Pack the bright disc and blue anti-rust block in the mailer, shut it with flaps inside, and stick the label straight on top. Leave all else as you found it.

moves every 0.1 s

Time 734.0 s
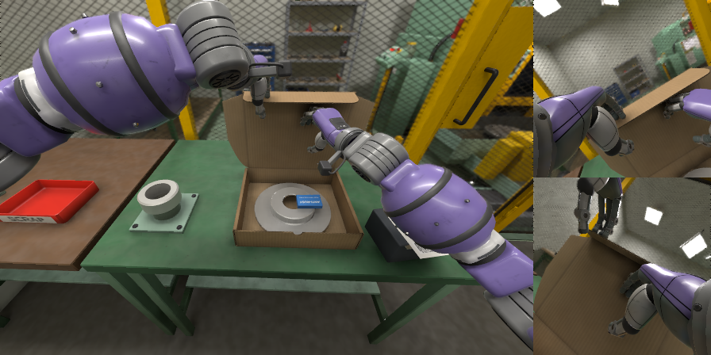C539 R529564370478568570483427566059t515510625i521583626m504585626r488583622e592577269 L499541364518588544488547412046t515483624i521426625m504418625r488424621e418529294 E500539

Rm500500499 L460499520489513496500i500499500m500511499r500500501
Rm500498500r500501500 L451491523487516494500i500496500r500499501e475495485
Rm500498500r500496500 L449490528490515491500r500498500
Rr500495500 L452497532494512489500m499499501
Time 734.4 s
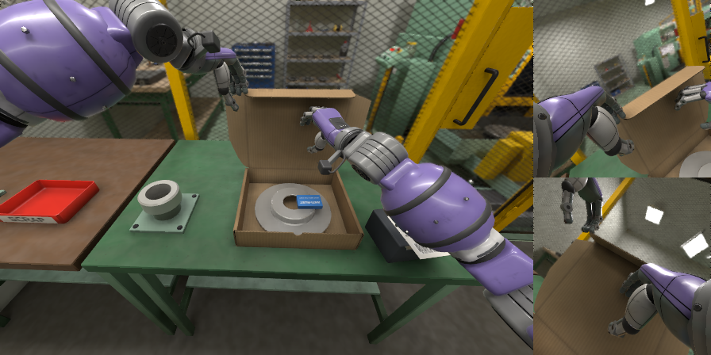C539 R529565370478569570483427566059t515510625i521583626m504584626r487588622e592577269 L482538372532591527473536411042t515483624i521423626m505429624r487423622e409529289 E500539

L455508537496509488500m499495501
L460511540499506488500m500495501
R500500500 L476517541505504491500m500496501
L493520539510502494500
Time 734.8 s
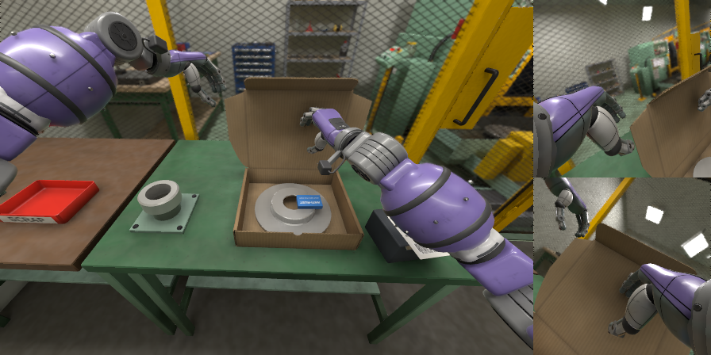C539 R529565370478569569483427567059t515510625i521583626m504584625r487585622e592577269 L468542388548585521469539413044t515483624i521423625m504424625r487422621e412536291 E500539

L511520529509500497500
L522516515505499499500
L525511499501499501500
L520507488497500501500
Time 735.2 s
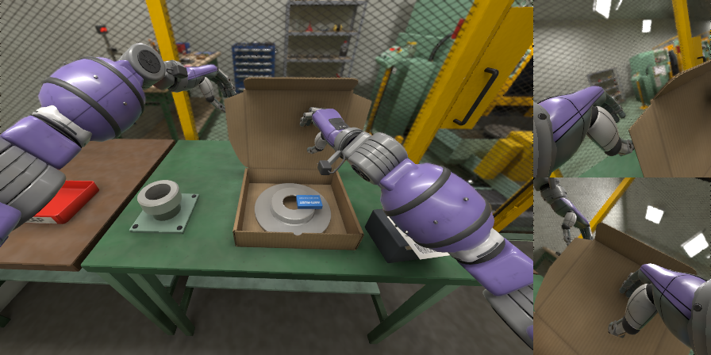C539 R529565370478569569483428567059t515510625i521583626m504584625r487584622e592577269 L475549395550582527470546416045t515483624i521423625m504423626r487422621e419541294 E500539

L514503481493500500500e489495496
L510502478491500500500
L513502478492500500500t505501501
L518501480494500500500t507501501
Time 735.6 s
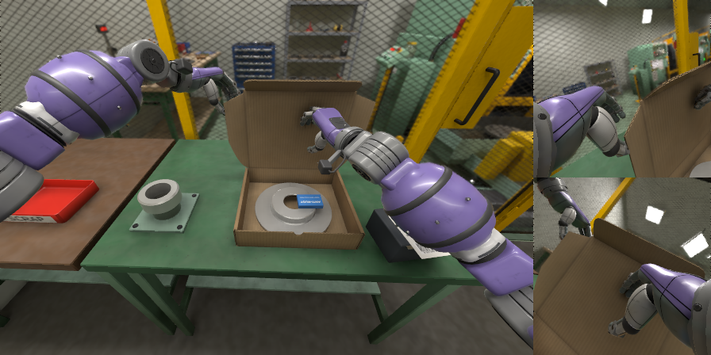C539 R529564370478569569483427567059t515510625i521583626m504584625r487582621e592577269 L478550386549585519470537412045t509483624i521423625m504423626r487422621e415538292 E500539

Rr500502500 L522501483495500500500t508500501
L524501487497500499500t509499501
Rr500502500 L525500493498501496500t510499501
L524501498498502493500t511499501
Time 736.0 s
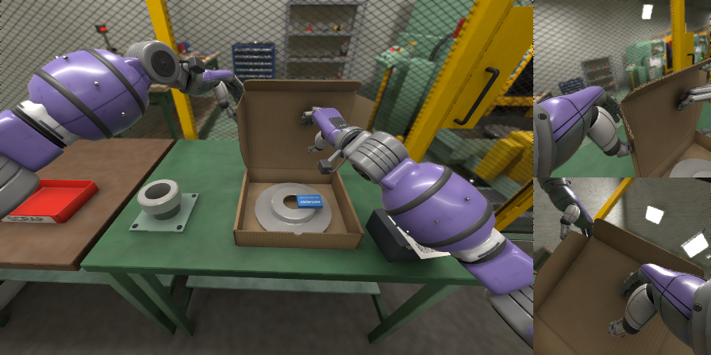C539 R529564370478569569483427567059t515510625i521583626m504584625r488583621e592577269 L486550381551585514469533411047t511485625i521423625m504423626r487422621e415538293 E500539

Rr500502500 L518501501497503492500t511498500
Rr500502500 L513500502497503493500
Lt508497500
Rr500500501 L505499500500500498500
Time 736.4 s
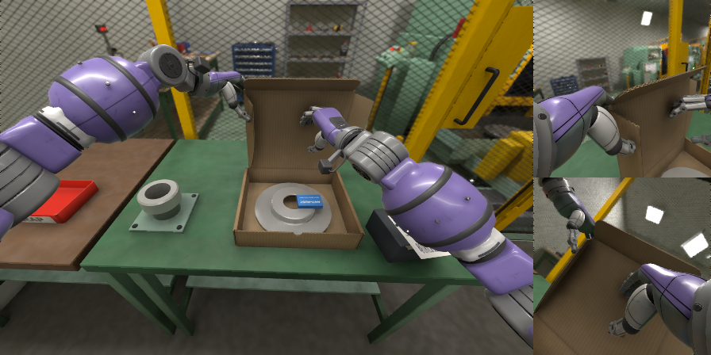C539 R529564370478569569483427567059t515510625i521583626m504584625r488585621e592577269 L491550381558581510469533411047t517485625i521423625m504423626r487422621e418540294 E500539

Rr500499500
Lt504497499
Lt503497499
R502500500t500502500i500498500m500497500r500497500
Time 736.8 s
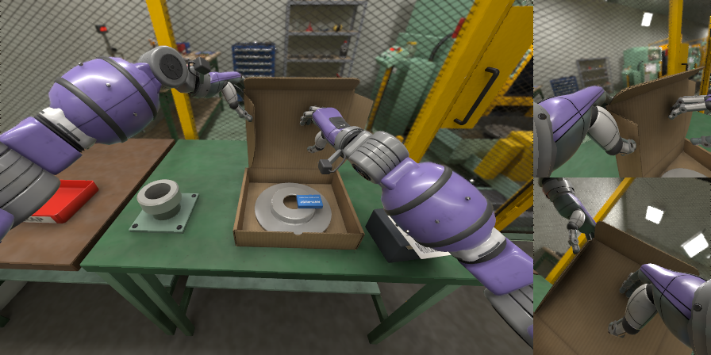C539 R529564370478569569483427567059t515510625i521583626m504584625r488584621e592577269 L491550381558581510469533411045t518483624i521423625m504423626r487422621e418541294 E500539

R510497500497499501500t500504500i500495500m500495500r500495500 Lt502497500
R520494499494498502500t500504500m500495500r500495500 Lt501497500
R536489499489496504500t500504500i500495500m500496500r500496500
R549486499485494506500t500500499i500499500m500499500 Lt500498500
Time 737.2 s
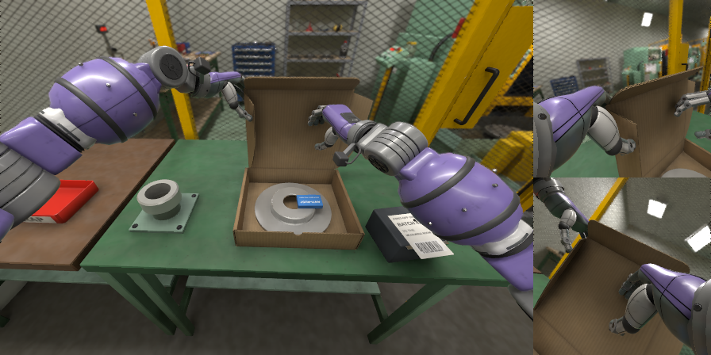C539 R536562369475574563482433572050t515514625i521578626m504578626r488579622e599570268 L491550381559580510469533411044t517483624i521423625m504423626r487422621e418541294 E500539

R558482499482494507500t500510499i500494499m500497499
R558482498482494507500t500502500i500499500m500499500
R559482498481494507500t500506500i500496500m500497500 Lt501498500
R557482499482494507500t500498500i500502500m500501500 Lt501499500
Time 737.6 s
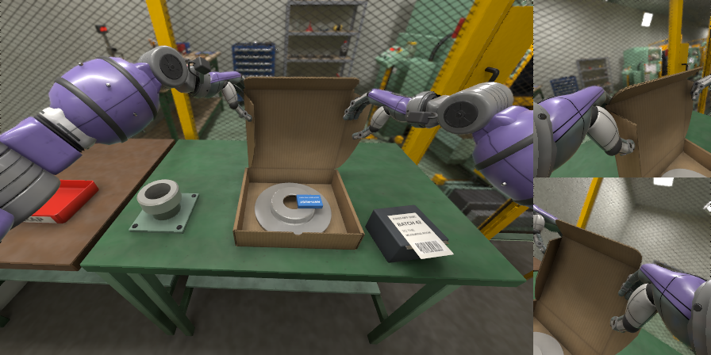C539 R560556368463583540482451585042t515519624i521575625m504576625r488578622e610553263 L491550381559580510470533411044t516483624i521423625m504423626r487422621e418541294 E500539

R551484504485494507500m500501500 L501500501
R543486512489494506500 Lt500499500
R527491528497496503500
R513494543504498501500
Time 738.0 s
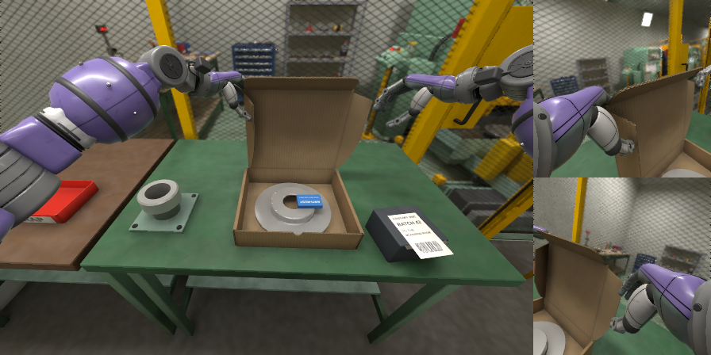C539 R577550372453585525479462590045t515517624i521577625m504577625r488578622e606547271 L491550381559580510470533411045t515483624i521423625m504423626r487422621e418541294 E500539

R502498549508500500500
R495499546508501499500
R484501532506501499500
R475501515
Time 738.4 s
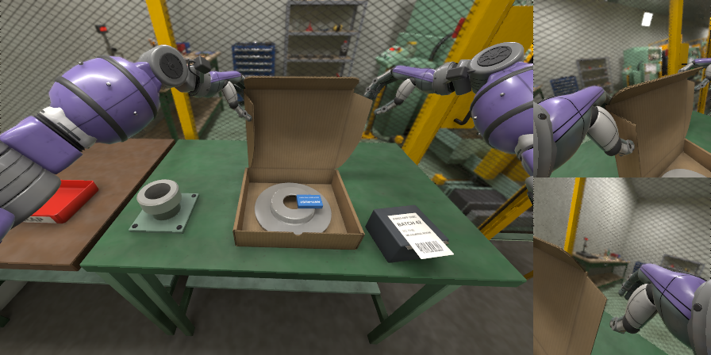C539 R576549389452582532478454586045t515517624i521577625m504577625r488578622e591542285 L491550381559580510469533411045t515483624i521423625m504423626r487422621e418540294 E500539

R474501500499501499500
R479501489495501499500
R484502482492501500500e515504489
R486503479491500500500e515502488 Lt501498501
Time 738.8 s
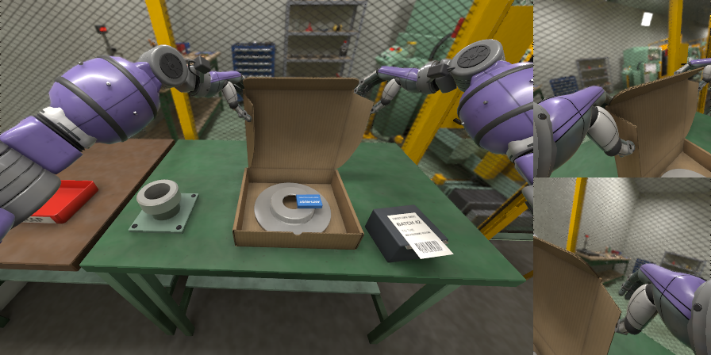C539 R567549386453584528478459588045t509517623i521577625m504577625r488578622e594544283 L491550381558581510469533411047t515485624i521423625m504423626r487422621e418541294 E500539

R484503479492500501500t508499501e514502489
R480502481493500501500t510499501 Lt501496500
R477502485t510500501 L497501499501498503500t501495500
R477501489t510500501 L495500497502497505500
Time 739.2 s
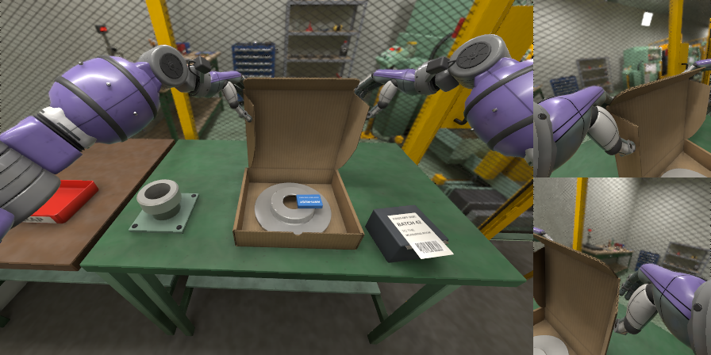C539 R561550378453586520478466592046t511516624i521577625m504577625r488578622e598545279 L491550381557581510470533411046t516484625i521423625m504423626r487422621e417540294 E500539

R480500493t510500501 L495499497502498506500
R485500497t510499501 L496500498502499504500t500496499
R490500499499500501500 L498499499501499502500t500496499
Lt500496499
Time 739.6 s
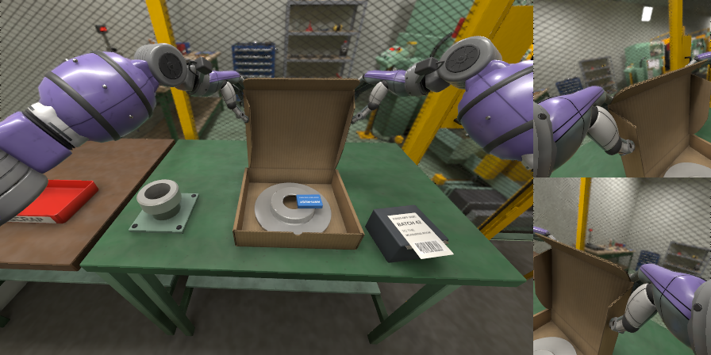C539 R556550377453586520478467592046t517516625i521577625m504577625r488578622e599546278 L489550380552584514470533411045t515483625i521423625m504423626r487422621e415539293 E500539

Rt506501500 Lt500496499
Rt505501500
R497500499t504501500 L500500500t501499500i500498500m500497500r500498500
R497501494501500500500 L499501495502499502500t501506500i500492500m500492500r500492500
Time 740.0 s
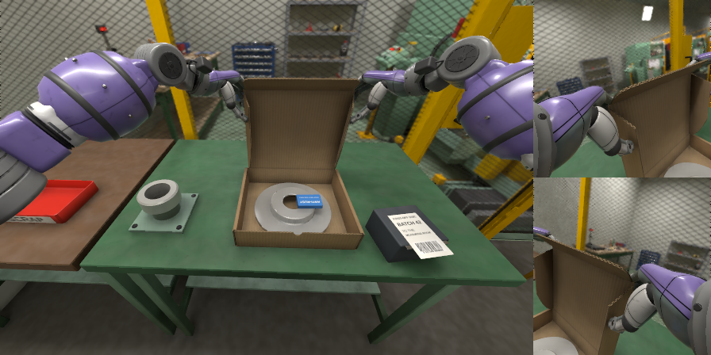C539 R555550376453586520478467592046t517516625i521577625m504577625r488578622e599546278 L489550380552584514470533411047t514483624i521422625m504422626r487421621e415539293 E500539

R498503487503501500500t503502500 L498502489504499503500t501508500i500492500m500492500e486497492
R498507477505501500500 L498505479506499502500t501508500
R498510469507500500500t502502499 L498509471507500501500t502506500
R498513465508500500500 L499513467508500500500t503504500
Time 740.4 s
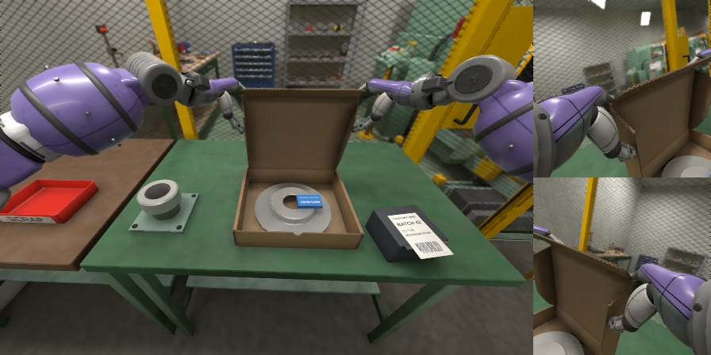C539 R555553367454585527478460589045t517518624i521577625m504577625r488578622e606550270 L488553371549584522470540414062t514492624i521415625m504415625r487415621e407540288 E500539

R498515466508500500500t501500499 L500514468508500500500t503503500
R498518467508500501500t501500500 L500518468508500500500
R498520470507499501500 L500519470507500500500t503501500
R498523471507499500500t501499501 L499521472507500499500t503500501
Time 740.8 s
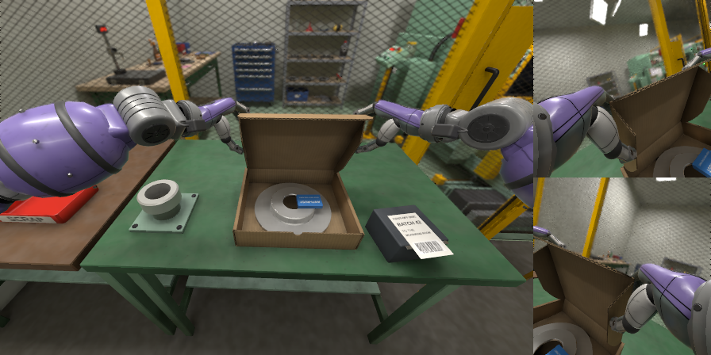C539 R554560354454581536478450584045t516518624i521578625m504577625r488578622e615553255 L488559359549581532470550419065t515494624i521415625m504415625r487415621e398546280 E500539

R498525473507500500500 L499523474507501499500t503499501
R498527474508500500500i500498500 L500525475507501499500t502498501
R498529476508500500500 L500528477508500500500
R499531479507500500500 L500528479508500500500t502498500
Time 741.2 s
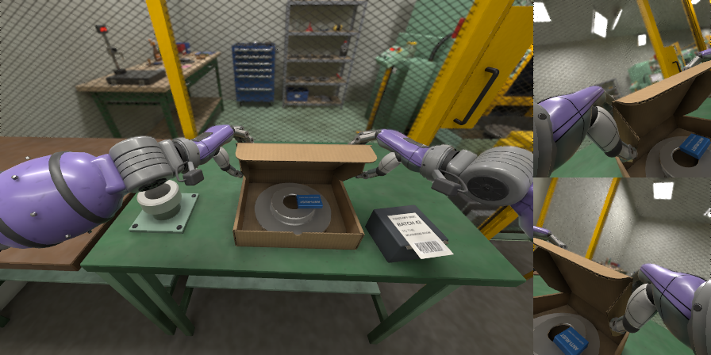C539 R554570344454576546478441578046t515516625i521578625m504577625r488578622e620553241 L487570349550576541470559425064t515494625i521415625m504415625r487415621e393557272 E500539

R499533481507500500500 L500530482507500500500t502497500
R498534483507499500500i499497500 L499531484507500499500
R498531487507500500500 L496527485507500499500e497524478
R499525492505500500500 L486516483505500500500
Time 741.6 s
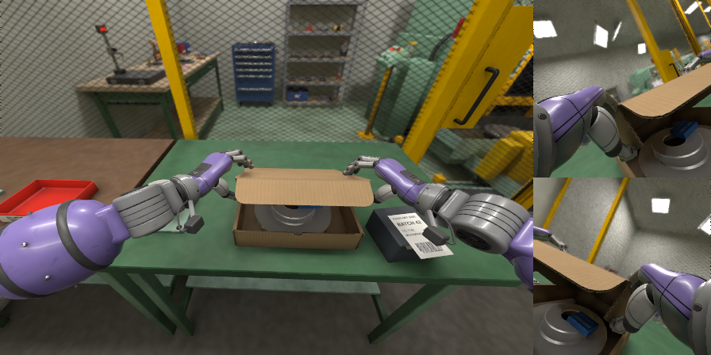C539 R553582337454571553478433571048t514515625i521578625m504578625r488578622e620559233 L486581342551572548470567432062t515492625i521415625m504415625r487415621e391568263 E500539

R501516495i500496500m500499500 L477501480t502497499
R501507499501501499500t503502500 L478484474
Rt503503500i500496500 L486474469t500500499
Rt504503500 L496466467t498502500
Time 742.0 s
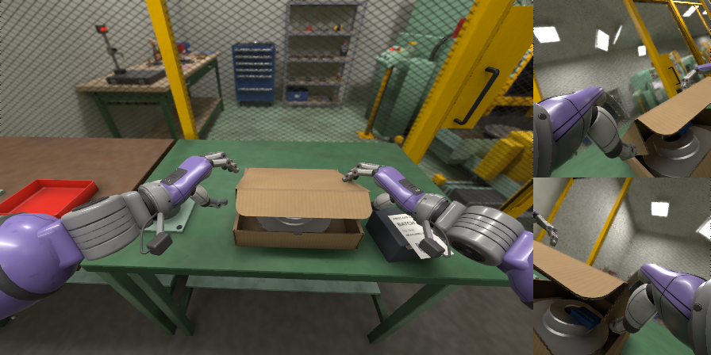C539 R553585337454570554477432569048t514515625i521578626m504578625r488578622e619563231 L478573331551571549470567432060t517490624i521415625m504415625r487415621e383562253 E500539

Ri500496500 L505467469498501501500
Rt504504499m500498500 L520475478492504503500
L533489491487507505500
Rt503505499 L545499500483510507500
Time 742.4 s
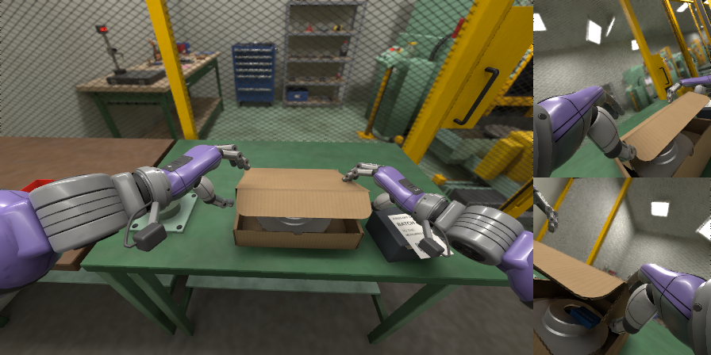C539 R553585337455571555478432570047t515515624i521577626m504577625r488578622e619563231 L488565323550579536463557427062t515492624i521415625m504415625r487415621e384556258 E500539

L549505504481511508500e536491558
Rt503505500i500495500 L541509505484510507500
Ri500495499 L528514506490507505500
Rt503505500 L514518507500503502500
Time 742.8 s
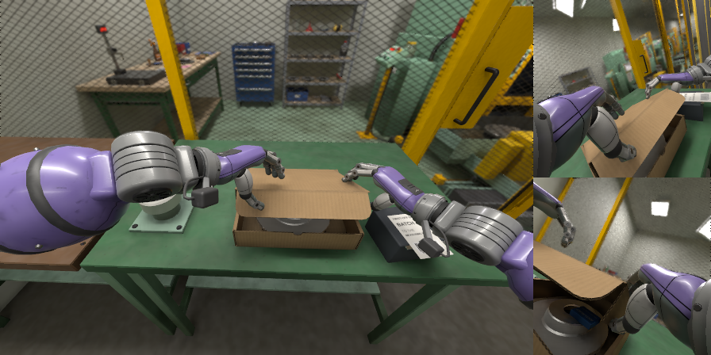C539 R553585337455571554478432570046t515516624i521577626m504577625r488578622e619563231 L502571324545588515449539423062t515492624i521415625m504415625r487415621e397554277 E500539

L504519508509501500500
Rt503506500i499496499m499499499 L500518509514500499500
R500499501 L499515512514499499500
R505498501i499498500m500501500 L500512516504499500500t498498501
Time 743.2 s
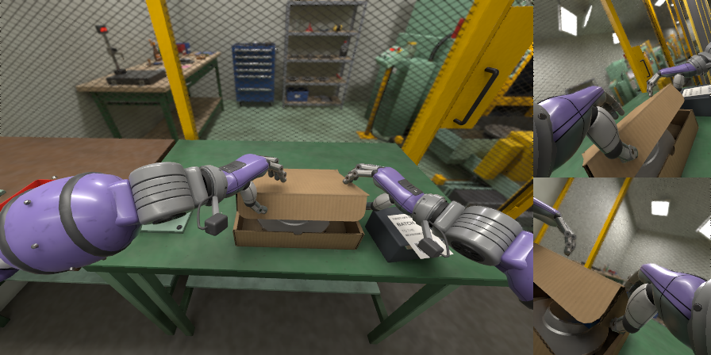C539 R553585337455571554477432570043t515517625i521573625m503575625r488578622e619563231 L503576328546584528449551430064t517494624i521415625m504415625r487415621e398561275 E500539

R512496501i499500500 L500512518494500500500t498497501
R523495502499500501500i500503501 L500512514489500500500t496495501
R531495503 L499515507489499500500t495493500
R537494503499500500500t500499500i501503500 L499519501495499500500t494491500
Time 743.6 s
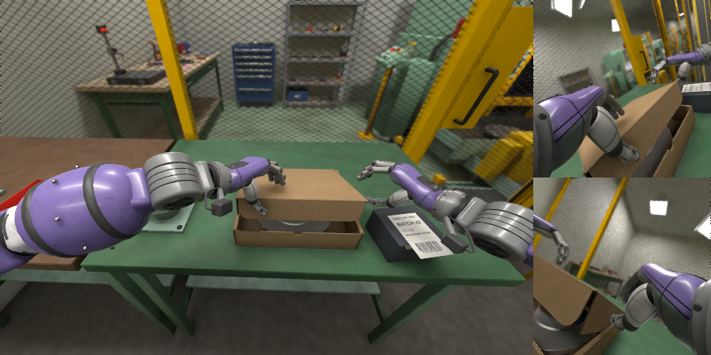C539 R563583337454571554478432570040t518521624i520576626m504576625r488578622e622553230 L504582331545588515449539423067t519497625i521415625m504415625r487415621e400560278 E500539

R540494502t498496500 L498523498501500500500t494490500
R537495502t497496500 L498526497505500500500t493489500e497515490
R526498501 L499524498506500500500t493488500
R515499501 L499520500t492488499
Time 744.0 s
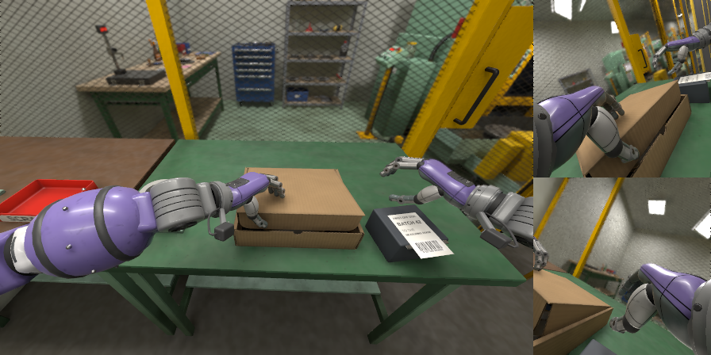C539 R577581337454571553478433571044t515517624i521577625m504576625r488578622e624541229 L503591329545587519449543426065t517495625i521415625m504415625r487415621e399565275 E500539

L499514502t492488499
L499508503t493488499
Lt493489499
hold
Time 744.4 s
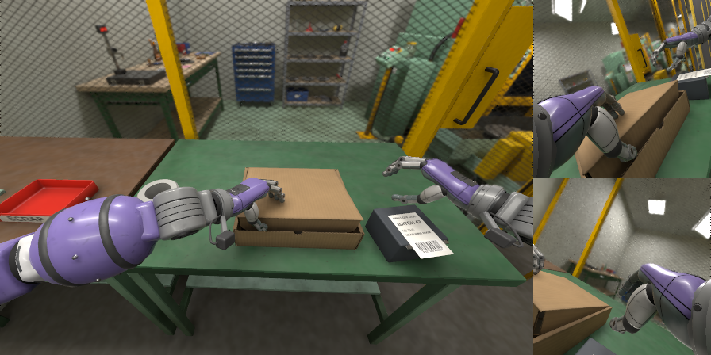C539 R577581337454571553478433571045t515517624i521577625m504576625r488578622e624541229 L504593329545587520449543426063t515492624i521415625m504414625r487415621e399567273 E500539

hold
Lt494489499
hold
R500501502
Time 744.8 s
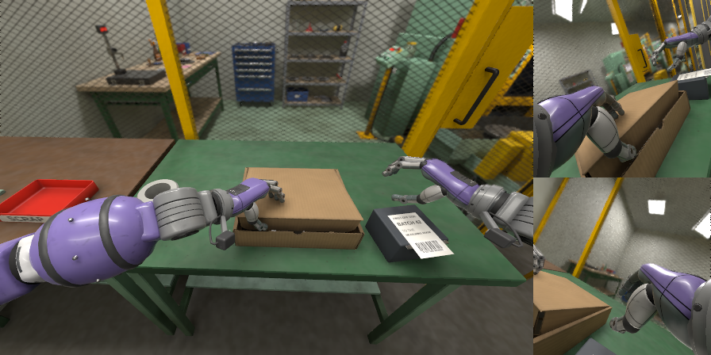C539 R577581337454571553478433571045t515517624i521577625m504576625r488578622e624541229 L504593329545587520449544426062t515492624i521415625m504414625r487415621e399567273 E500539

hold
Lm501501500
hold
hold
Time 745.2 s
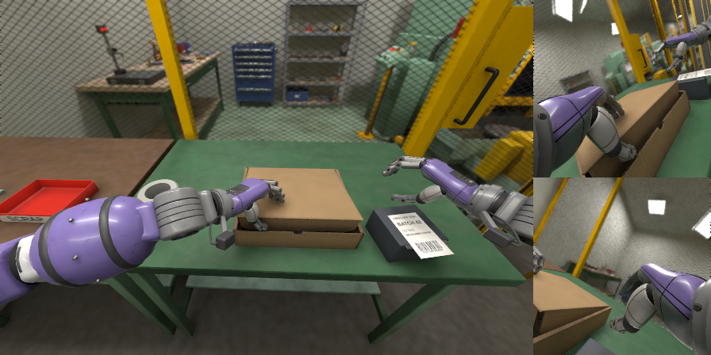C539 R577581338454571553478433571045t515517624i521577625m504576625r488578622e624541229 L504593329545587520449544426062t515492624i521415625m504414625r487415621e399567273 E500539

R502501493501501499500t500505500i500495500m500495500r500495500 L498502502496500500500t494495500i500495500m500496500r500495500
R504502484503503499500i500490500 L498503499492500500500t494496500m500495500
R505503476504505498500t500505500i500496500m500495500r500495500 L498504496490500501500t494497500
R507504473505507498500t500504500i500496500m500495500r500495500 L498506492489500501500t495498500m500498500
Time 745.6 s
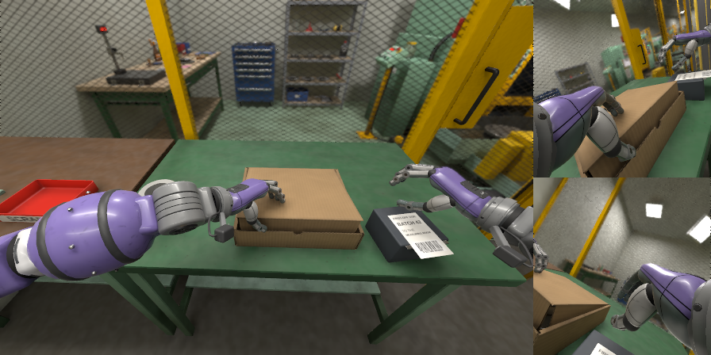C539 R579582331458570558480430569034t515522624i521570625m504571625r488572622e625534225 L503593327545589512449536422068t513491625i521410626m504406625r487408621e399565274 E500539

R509504470506509498500t500504500i500498500m500496500r500495500 L499509490489500501500t495499500m500501500
R511504465507510497500t500501500i500500501m500499500 L499514488491500501500t497502500m500503500
R511505460507510497500t501512497i500494499m500497499 L499518488493500501500t499506500m500504501
R511505460507510497500t500502500i500499500m500499500 L499521490495500500500t501510501r501504501
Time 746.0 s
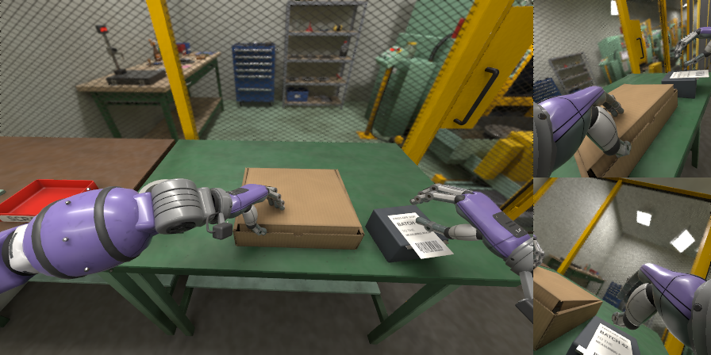C539 R583583316470565570486424564022t516530623i521566625m504567625r488568622e624522220 L503595323544590503449528419056t509481623i521410625m504408625r487407621e399564275 E500539

R511506459507511497500t500509498i500494498m500497499 L500520493t503517501
R511506460508511497500t499496501i500502500m500500501 L501512495497500500500t504522501r500504501
R511507462507510497500 L498502499497500502500t505527500m499503500r500505500
R510508464507508497500i500503501 L488491506497501507500t505526499e496480506
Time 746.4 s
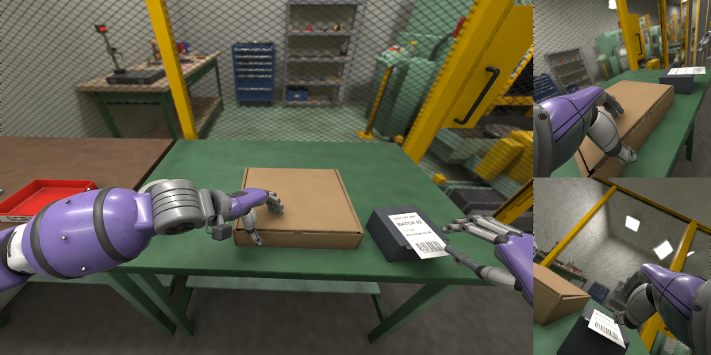C539 R588585299485558580492419558024t515528624i521567625m504567626r488568622e622515216 L501596322542591499447523418076t514501624i521410625m504410626r488411622e398564274 E500539

R507511470506506498500 L474476514499501512500t502502499m500500499
R502519483504504499500 L464476519498502517500t501494501r500499500
R500526494 L461481522496503520500t500493501m500499500r500498500
R499526500 L459483523496503522500
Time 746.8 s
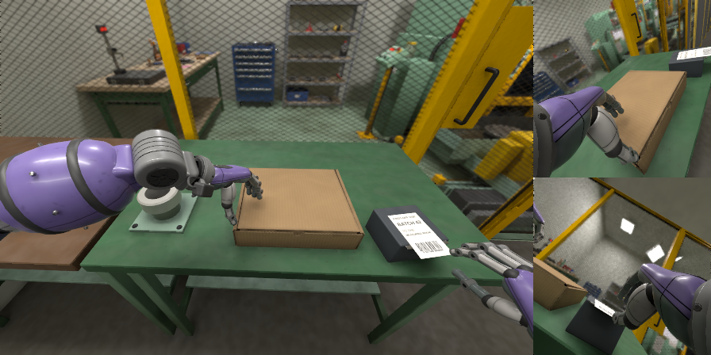C539 R590593293490554583494416554025t515527624i521567625m504567626r488568622e624522218 L486587330518598495441507420073t515498625i521410625m504410625r488410622e396550278 E500539

R500523501 L461485521496503521500
R500514501 L469488516497503517500
R500506500 L480492511498502511500
L491496506
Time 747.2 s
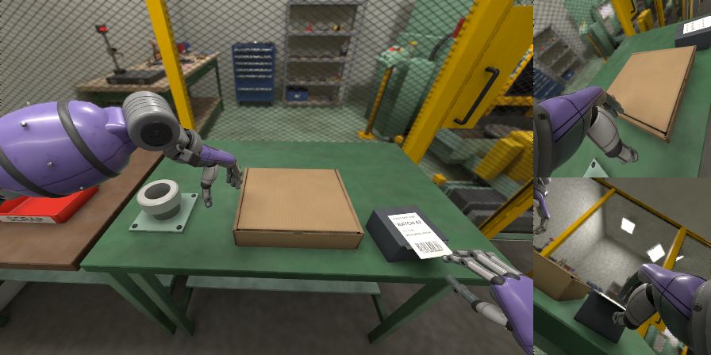C539 R590598293490554583494416554025t515527624i521567625m504567626r488568622e625528219 L474583336497600492438492422072t515497625i521410625m504409625r488410622e398543281 E500539

L496498502500500502500
hold
L500500500
hold
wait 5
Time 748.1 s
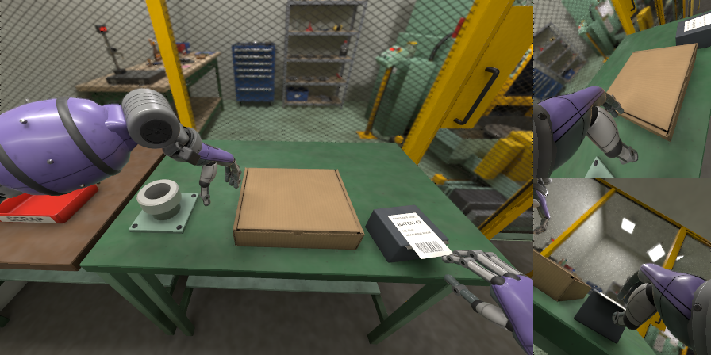C539 R590598293490554583493416554025t515527624i521567625m504567626r488568622e625528219 L474583336496600492438491422072t515497625i521410625m504409625r488410622e398542281 E500539

R499500502t500503500i500497500m500495499r500496500
R499500505t500504500i500496500m500494499r500495500
R499500511t500504500i500495500m500495500r500495500
R498500515t500504500i500495500m500496500r500495500
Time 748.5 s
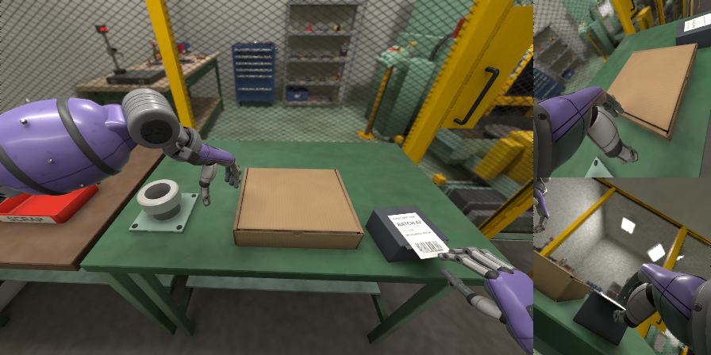C539 R589598296490555583494416554016t515531624i521563625m504561625r488563622e625529219 L474583336496600492438491422072t515497625i521410625m504409625r488410622e398542281 E500539

R498500516i500495500m500496500r500495500
R498500514t500503500i500495500m500495500r500495500
R499500510t500503500i500495500m500495500r500495500
R499500506t500504500i500495500m500495500r500495500
